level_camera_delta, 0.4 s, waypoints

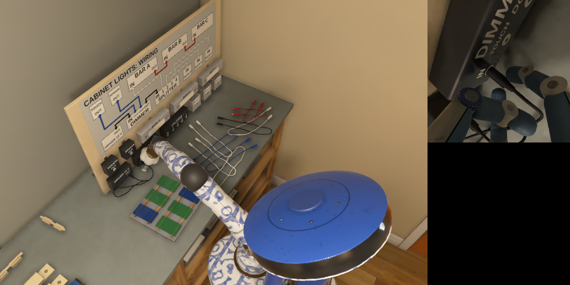R -343 1309 1006, -42 86 29, 70 51 -50, 26, tips 0 28 102, 15 9 148, -15 9 146. Base. Camera 1360, 0 76 65, 100 0 0

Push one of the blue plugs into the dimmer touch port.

R622435463498468492501t500500500i500499498m500500500 B500500500
